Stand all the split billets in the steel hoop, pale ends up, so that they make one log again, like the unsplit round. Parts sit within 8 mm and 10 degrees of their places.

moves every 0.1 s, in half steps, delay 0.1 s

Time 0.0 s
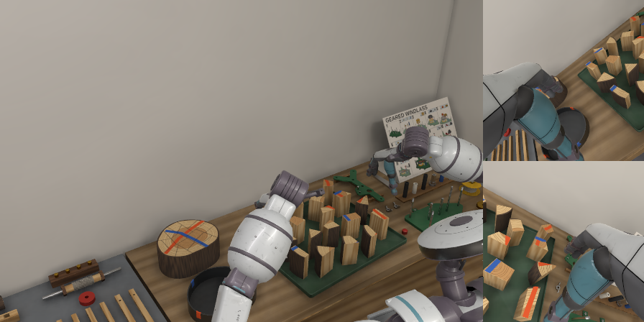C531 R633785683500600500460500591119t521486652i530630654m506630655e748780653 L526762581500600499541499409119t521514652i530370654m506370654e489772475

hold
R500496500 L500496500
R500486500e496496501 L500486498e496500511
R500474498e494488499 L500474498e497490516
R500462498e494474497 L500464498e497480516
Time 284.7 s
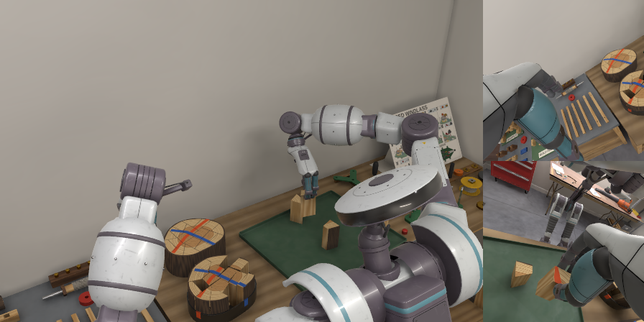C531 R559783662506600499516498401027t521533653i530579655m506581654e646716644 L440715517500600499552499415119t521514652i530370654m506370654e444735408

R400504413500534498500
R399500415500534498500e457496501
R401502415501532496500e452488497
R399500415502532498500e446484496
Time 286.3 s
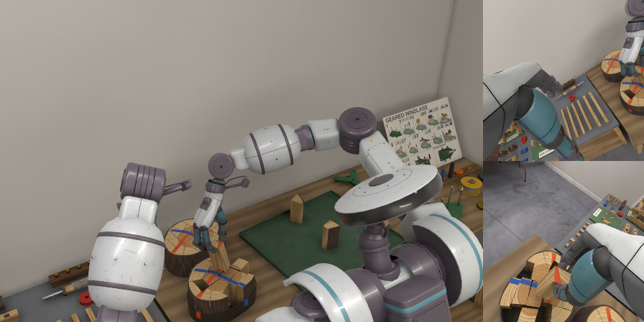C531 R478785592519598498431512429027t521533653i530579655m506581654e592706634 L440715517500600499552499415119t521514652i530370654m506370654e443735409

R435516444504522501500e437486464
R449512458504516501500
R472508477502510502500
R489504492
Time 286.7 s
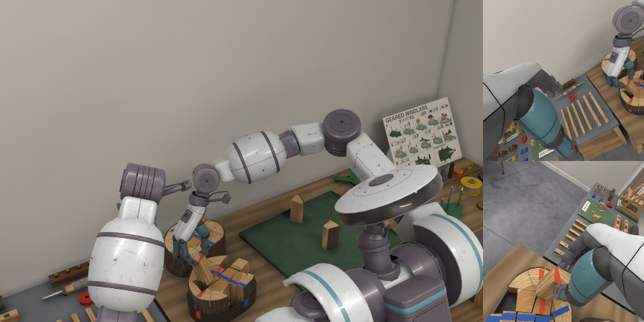C531 R466788582521598498423515439027t521533653i530579655m506581654e579704626 L440715517500600499552499415119t521514652i530370654m506370654e444735409

hold
hold
R498508500502506502500
R494516499502512502500
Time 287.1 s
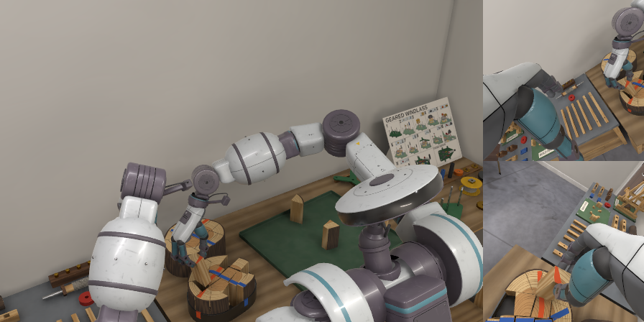C531 R465788581519598498421514440027t521533653i530579655m506581654e578704626 L441715517500600499552499415119t521514652i530370654m506370654e444735409

R496516499502510500500
R498512500
R500506500
hold
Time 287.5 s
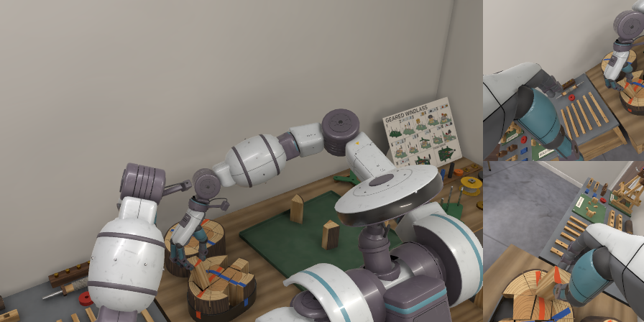C531 R464791581519598498418515445027t521533653i530579655m506581654e578703625 L440715517500600499552499415119t521514652i530370654m506370654e444735408

R491500503
R485500503
R487500502
R496498501
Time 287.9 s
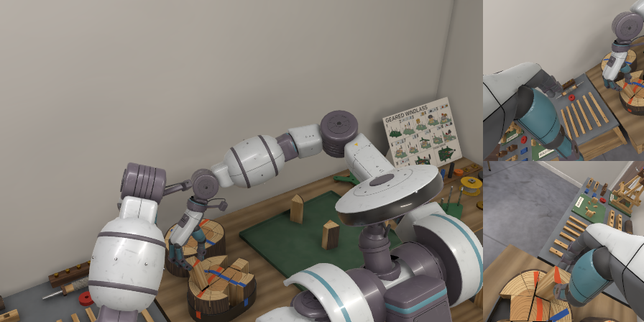C531 R462792581519598498418515445026t521533653i530579655m506581654e577704625 L440715517500600499552499415119t521514652i530370654m506370654e444735409

R508500499501500508500e517488505
R518500499501500516500
R522500500500500520500
R524504500500500520500
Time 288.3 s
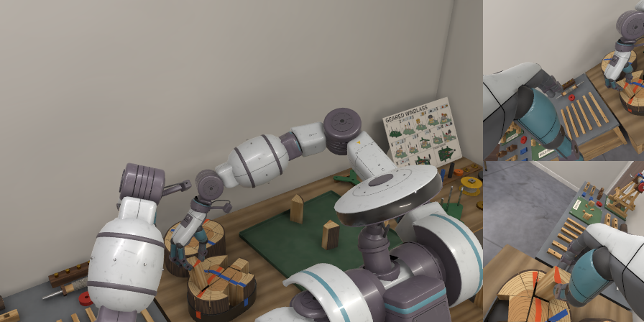C531 R464792581512599498417509445027t521533653i530579655m506581654e580703626 L440716517501600499552499415119t521514652i530370654m506370654e444735409

R522506500500500520500
R520510500500500520500
R513512498
R506514499499500504500
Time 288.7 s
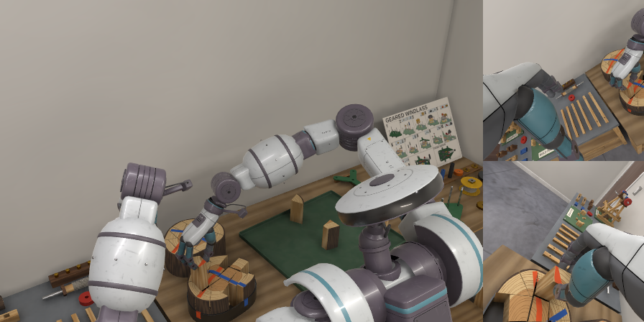C531 R467792581497600499416497445026t521533653i530579654m506581654e589702631 L441715517500600499552499415119t521514652i530370654m506370654e444735408

hold
Rt503518496i499488497
hold
hold
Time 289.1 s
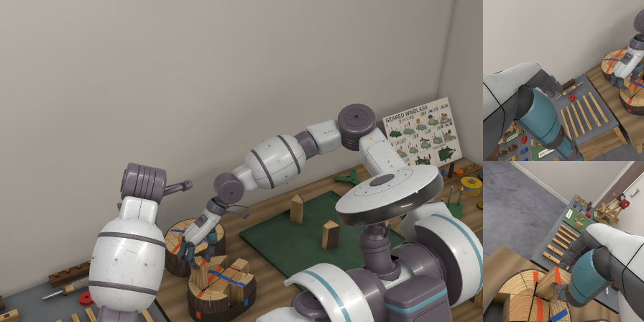C531 R468792581496600499416496445026t521533653i530578654m506580654e591702631 L441715517500600499552499415119t521514652i530370654m506370654e444735409

R498504498502500498500
R499496496504500499500
R501496496
R502498498
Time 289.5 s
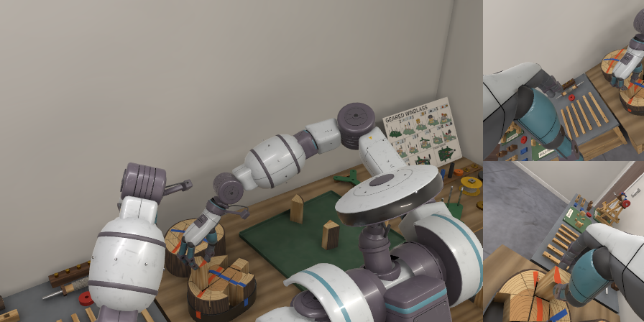C531 R468791581497600500416497445027t522533653i530579655m506580654e591700631 L440716517500600499552499415119t521514652i530370654m506370654e444735409

R504500501
R502502502
R500506502e498496498
R500510500
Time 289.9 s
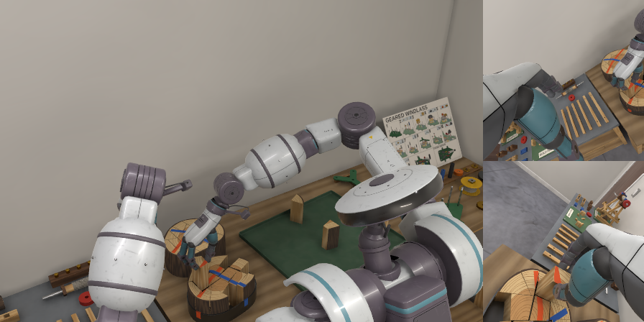C531 R468791581497600500416498445026t522533653i530579655m506580654e591700631 L440715517500600499552499415119t521514652i530370654m506370654e444735409

R500508500
R500508500
hold
hold
R498502502
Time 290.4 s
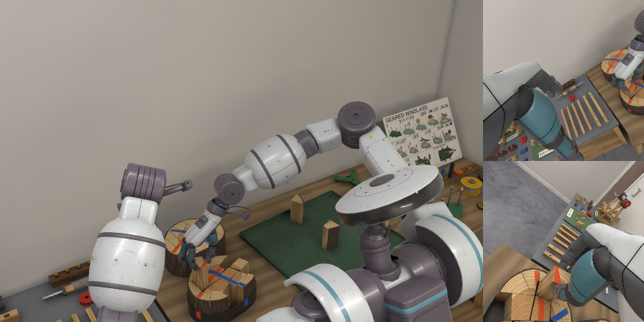C531 R468792581497600501416498445026t522533653i530579655m506580654e591699630 L441715517500600499552499415119t521514652i530370654m506370654e444735409

R498496502
R498496502496498497500
R498496502494494497500
R500498502494496497500
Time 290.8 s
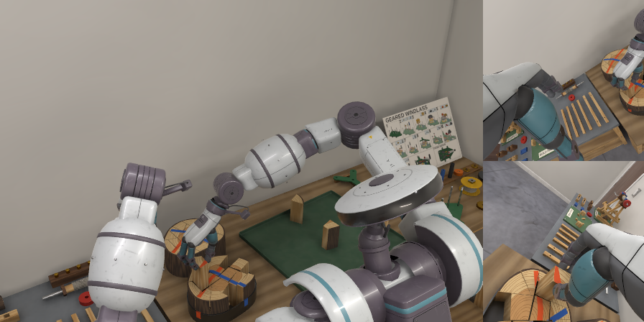C531 R468791581497600500417498445026t522533653i530579655m506580654e591700631 L440715517500600499552499415119t521514652i530370654m506370654e444735409

hold
hold
hold
hold
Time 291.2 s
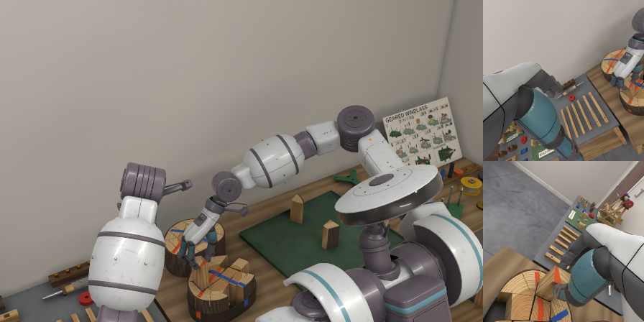C531 R468791581499600497418497443026t522533653i530579655m506580654e591703632 L440715517500600499552499415119t521514652i530370654m506370654e444735409

hold
R500502500502498500500t501518495
R498502498
R498502498
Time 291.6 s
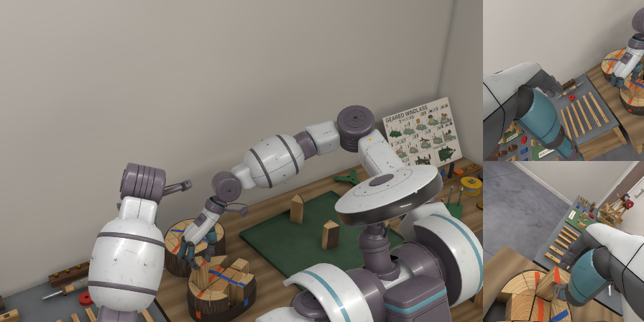C531 R468791581499600498418498443026t522533653i530579655m506580654e591703632 L440715517500600499552499415119t521514652i530370654m506370654e444735409

R500504500
R500508500
R500508500
R500506500
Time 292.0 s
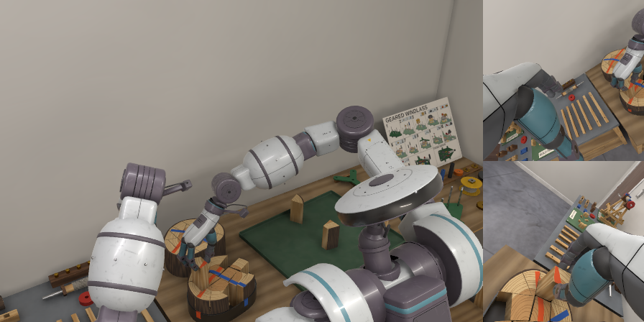C531 R468792581499600498418498443026t522533653i530579655m506580654e590704632 L440715517500600499552499415119t521514652i530370654m506370654e444735409

hold
R500500500
hold
R500500500
R500514500500502502500
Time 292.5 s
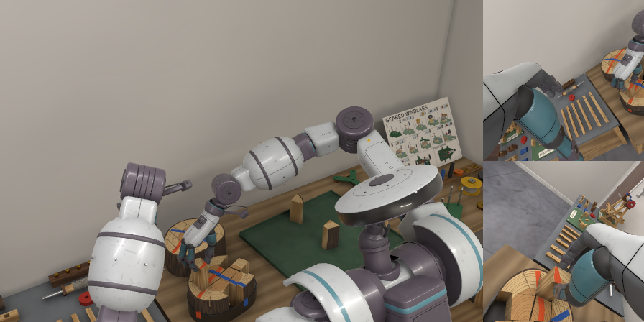C531 R468793581499600498418498443026t522533653i530579655m506580654e590704632 L440715517500600499552499415119t521514652i530370654m506370654e444735409

R502530502e494504499
R502544500
R500548500
R500556498
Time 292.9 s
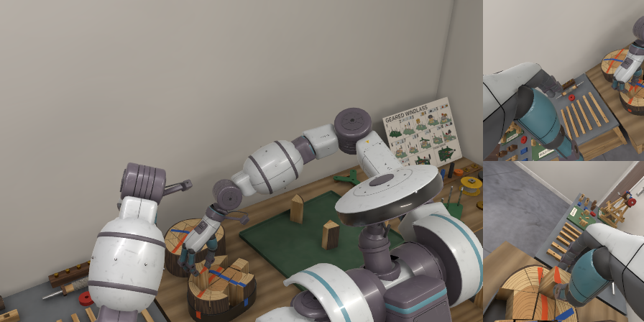C531 R468800581498600498418497443026t522533653i530579655m506581654e589705632 L440715517500600499552499415119t521514652i530370654m506370654e444735409

R500554500
R500542500e488516500
R500530500
R500516498
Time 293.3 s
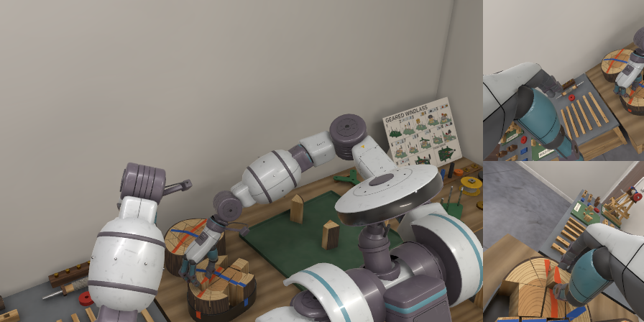C531 R468810581498600498418497443026t522533653i530579655m506581654e587711633 L440715517500600499552499415119t521514652i530370654m506370654e444735408

R500512498
hold
hold
hold
R500500500
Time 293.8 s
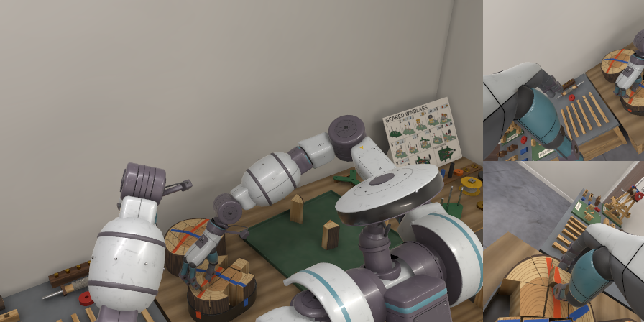C531 R468812581498600498418497443026t522533653i530579655m506581654e586712633 L440715517500600499552499415119t521514652i530370654m506370654e444735408

Rt501513497i500490497m500496499
Rt500505499i500497499m500499499
Rt500499500i500501500m500501500
hold
Rt500499500i500501500m500501500
Ri500501500m500501500
Rt500498500i500503500m500503500
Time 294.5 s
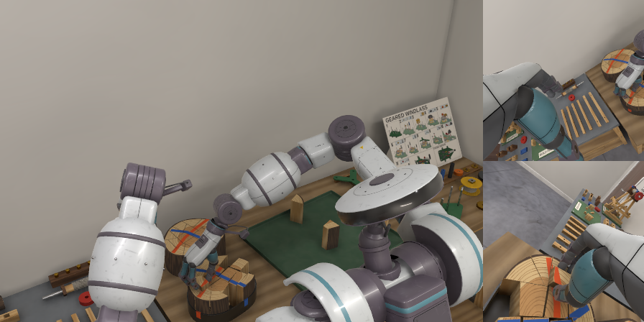C531 R468812581498600498418497443030t521531653i530581655m506582654e586712633 L440715517500600499552499415119t521514652i530370654m506370654e444735408

Rt500494500i500508500m500507500
Rt500495500i500509499
Rt500497500i500506499
hold
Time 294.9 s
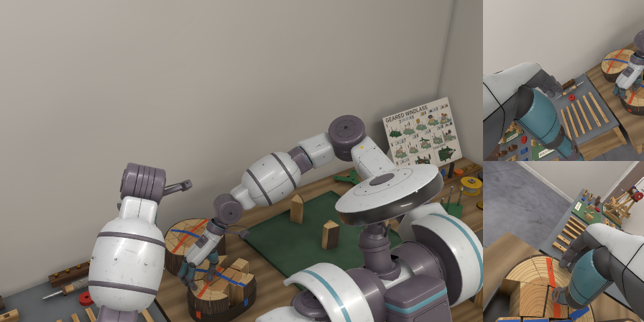C531 R468812581498600498418497443042t521526653i530589655m506589654e586712633 L440715517500600499552499415119t521514652i530370654m506370654e444735408

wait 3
R502494500
R506466503
R516438511e532468504
R552436530e564468516
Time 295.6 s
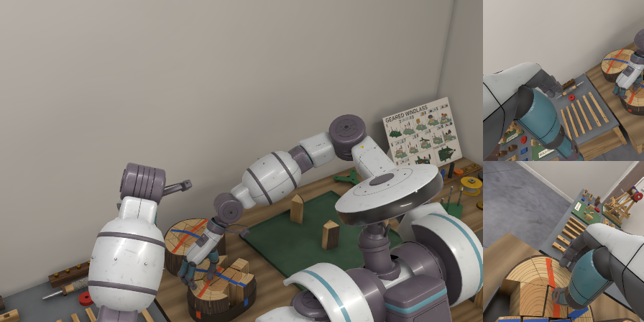C531 R468809581498600498418497443043t521526653i530590654m506589654e587711633 L440716517500600499552499415119t521514652i530370654m506370654e444735408

R591458549500498500500e602480530
R614478565e622496536
R620492570e630512535
R620502568e633518530
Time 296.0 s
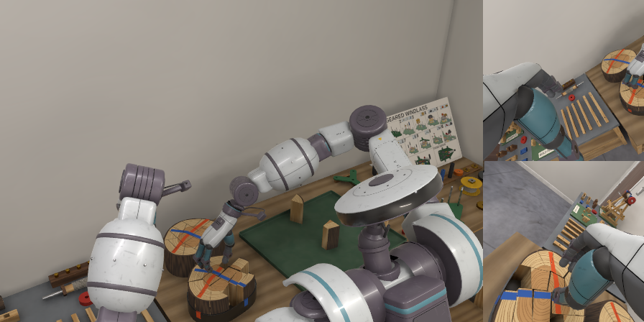C531 R484799590497600499418497443043t521526653i530590654m506589654e606706638 L440715517501600500552499415119t521514652i530370654m506370654e444735408

R618502568500498498500e630520521
R616500567e632522513
R618502566e633530507 Le498502502
R620502568e636530500
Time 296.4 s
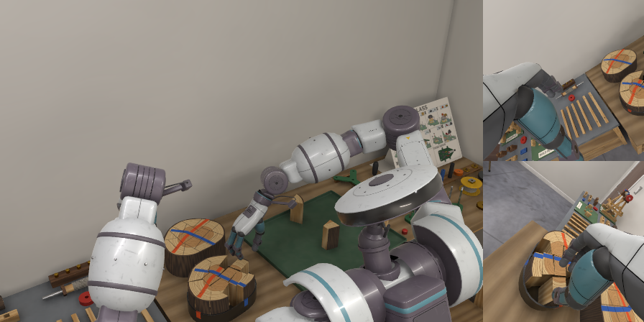C531 R508799604497600499419497442043t521526653i530590654m506589654e634710643 L440716517501600499552499415119t521514652i530370654m506370654e444736409

R620500568e634530491
R620504568498498498500e627530484
R620502568e622534477
R618500570500498498500e617530470
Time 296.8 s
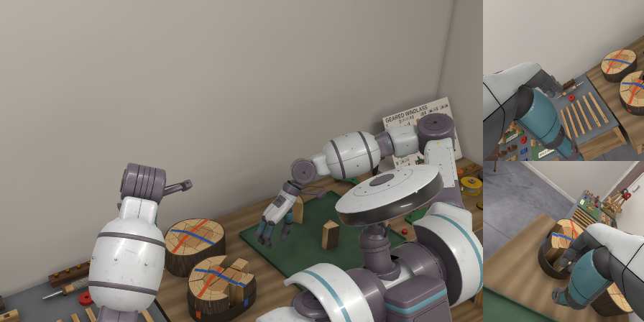C531 R533799617497600498419496442043t521526653i530590654m506589654e662716642 L441715517500600499552499415119t521514652i530370654m506370654e444735408

R620504568e612534465
R620502568e605528460
R620500568e595530458
R618500568501498496500e591528455
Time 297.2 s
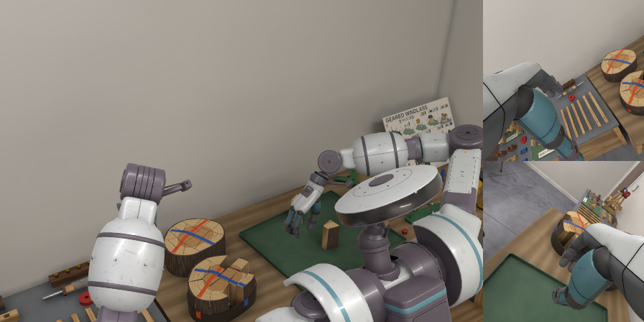C531 R557799631496600498419496441043t521526653i530590654m506589654e686723635 L440715517501600499552499415119t521514652i530370654m506370654e444736409

R618502568e581530456
R618504568e573526454
R620502570e567524455
R620502570500498498500e561522456
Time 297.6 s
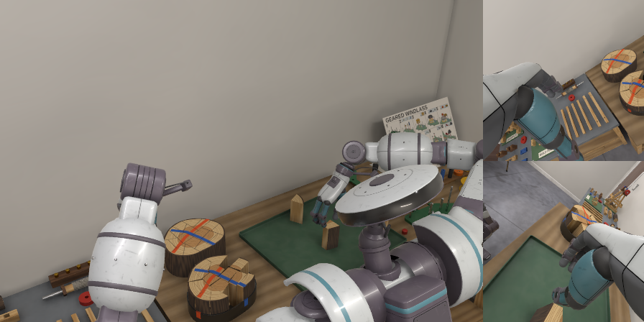C531 R582799645497600498420497440043t521526653i530590654m506589654e704729625 L440715517500600499552499415119t521514652i530370654m506370654e444735408

R620504568e550522460
R620508568e543520463
R618510568e536520468
R610510564e529516475
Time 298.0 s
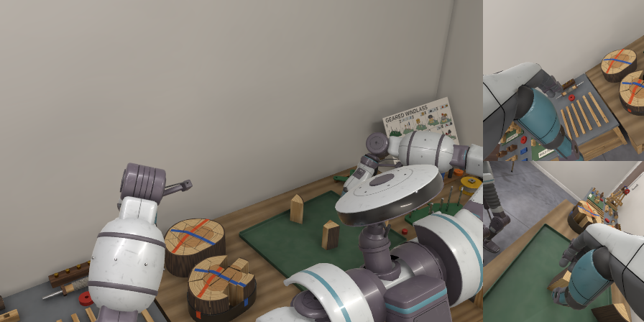C531 R607800659497600498420496440043t521526653i530590654m506589654e716734616 L440715517500600499552499415119t521514652i530370654m506370654e444735408

R599512558e520512481
R581508547500498498500
R563508536
R535506520
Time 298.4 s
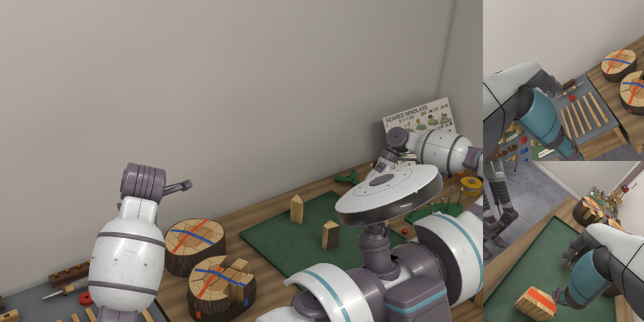C531 R627802671496600498421496439043t521526653i530590654m506589654e721737611 L440715517500600499552499415119t521514652i530370654m506370654e444735409

hold
hold
hold
R504520501
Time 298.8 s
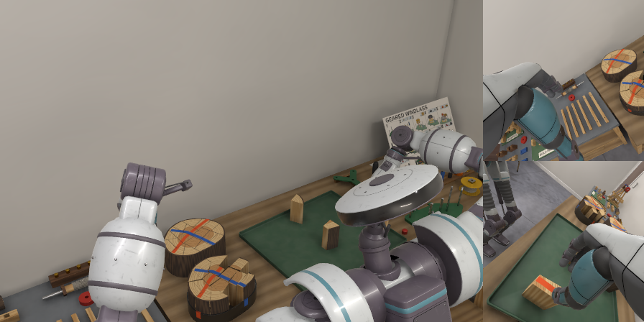C531 R631802673497600498421497439043t521526653i530590654m506589654e722738611 L440715517500600499552499415119t521514652i530370654m506370654e444735409

R508542499500502498500
R510556500
R506552501
R504544503
